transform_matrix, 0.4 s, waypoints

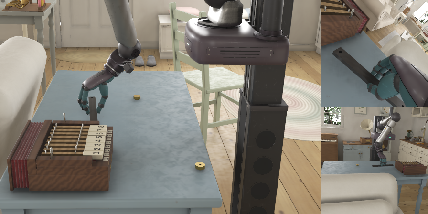R 446 -67 839, 7 2 -100, 96 28 7, 18, tips 17 32 124, 21 66 125, 4 64 125, -12 62 121, -27 62 109. Base. Camera 296 1425 1431, -5 -93 -36, -100 4 2
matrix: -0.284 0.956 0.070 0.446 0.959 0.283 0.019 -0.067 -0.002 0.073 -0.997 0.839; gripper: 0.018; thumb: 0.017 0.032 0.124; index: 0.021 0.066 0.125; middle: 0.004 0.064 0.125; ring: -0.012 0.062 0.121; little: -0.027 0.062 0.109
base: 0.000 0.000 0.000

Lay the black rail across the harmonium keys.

matrix: -0.812 0.582 0.052 0.461 0.584 0.809 0.069 -0.002 -0.002 0.087 -0.996 0.918; gripper: 0.003; thumb: 0.019 0.061 0.111; index: 0.020 0.047 0.119; middle: 0.005 0.054 0.121; ring: -0.012 0.059 0.120; little: -0.027 0.063 0.109
